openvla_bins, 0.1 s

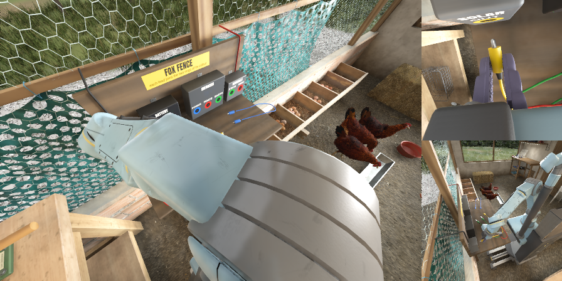R -262 34 474, -27 22 94, 76 -55 35, 12. Camera 506, 0 -54 -84

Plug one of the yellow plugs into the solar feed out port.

126 130 133 128 129 130 0
